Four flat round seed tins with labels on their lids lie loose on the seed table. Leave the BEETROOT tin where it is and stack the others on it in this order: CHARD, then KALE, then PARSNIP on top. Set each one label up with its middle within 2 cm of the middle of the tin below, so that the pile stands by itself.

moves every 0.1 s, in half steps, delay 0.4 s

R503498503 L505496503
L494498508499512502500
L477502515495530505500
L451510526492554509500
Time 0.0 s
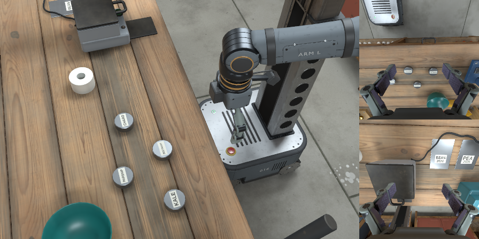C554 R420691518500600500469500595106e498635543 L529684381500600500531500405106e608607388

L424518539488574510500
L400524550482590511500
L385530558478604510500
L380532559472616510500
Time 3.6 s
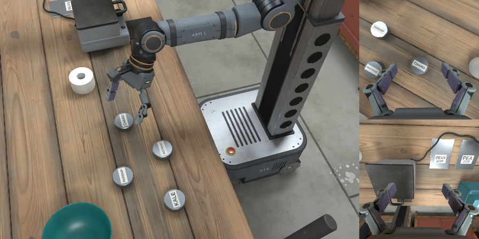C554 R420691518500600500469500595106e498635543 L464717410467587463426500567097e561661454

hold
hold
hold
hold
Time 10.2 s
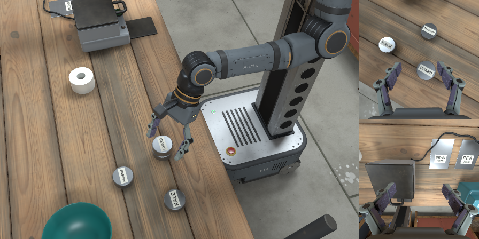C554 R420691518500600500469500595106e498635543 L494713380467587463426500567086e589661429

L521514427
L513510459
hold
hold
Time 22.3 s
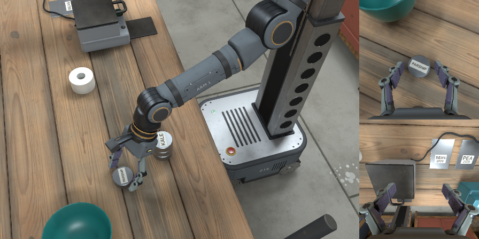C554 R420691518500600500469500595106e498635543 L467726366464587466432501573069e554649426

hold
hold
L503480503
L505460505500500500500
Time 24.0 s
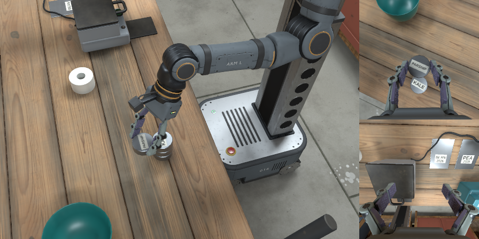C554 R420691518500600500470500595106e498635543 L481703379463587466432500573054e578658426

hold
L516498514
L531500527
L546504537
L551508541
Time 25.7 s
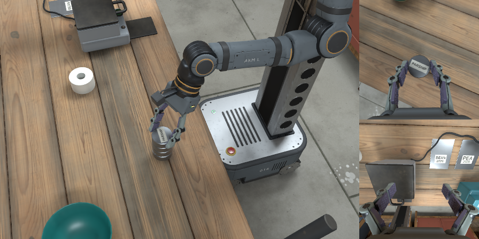C554 R420691518500600500469500595106e498635543 L492709388464587466432500573054e591661431

hold
hold
hold
hold
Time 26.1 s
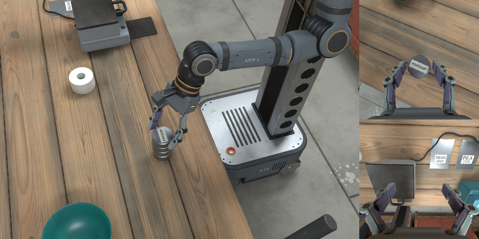C554 R420691518500600500469500595106e498635543 L492709388463586465432500573073e591661431

L502482501500500500521
L502464501
L505436505
L509418508
L515412515
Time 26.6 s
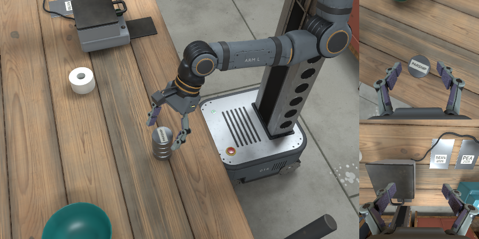C554 R420691518500600500469500595106e498635543 L492709388463586465432500573085e591661431

L518418518
L520436517
L517454516
L513472511
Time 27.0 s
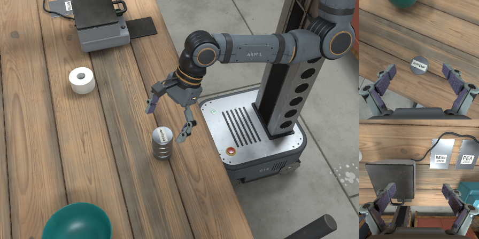C554 R420691518500600500469500595106e498635543 L493700388463586465432500573106e592660429

hold
hold
hold
hold
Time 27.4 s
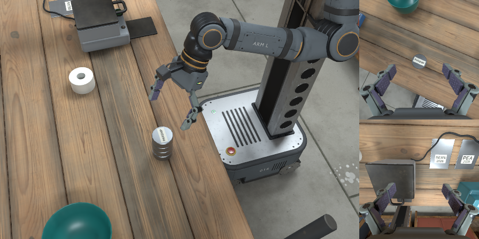C554 R420691518500600500469500595106e498635543 L495690390463586465432500573106e594658425

hold
hold
hold
hold
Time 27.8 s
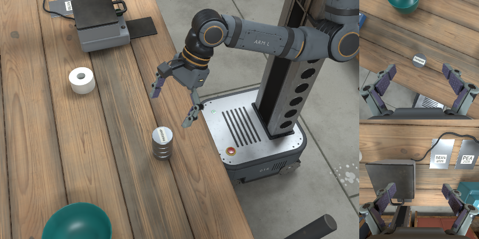C554 R420691518500600500469500595106e498635543 L496689391464586465432500573106e595658424

hold
hold
hold
hold
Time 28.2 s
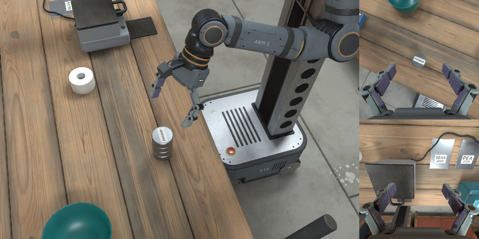C554 R420691518500600500469500595106e498635543 L496689391464586465432500573106e595658424

hold
hold
hold
hold
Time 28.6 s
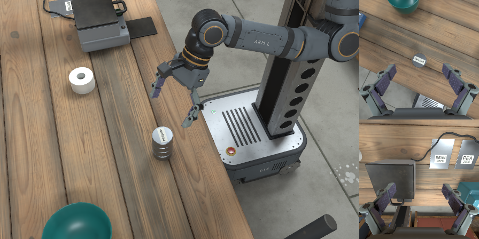C554 R420691518500600500469500595106e498635543 L496689391464586465432500573106e595658424

done
